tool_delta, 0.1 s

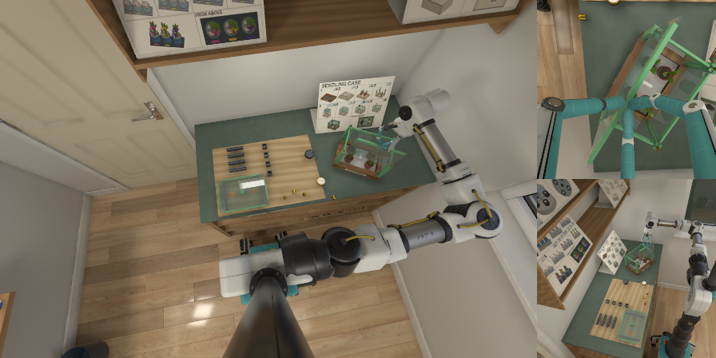R 502 846 483, -5 100 4, 35 -2 94, 2, tips 0 -8 195, 5 5 195, -5 5 195. Base. Camera 1161, -1 93 36, 100 1 0

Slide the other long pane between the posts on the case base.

R502505501500500500499t500515494i491489495m509489495 B500500500
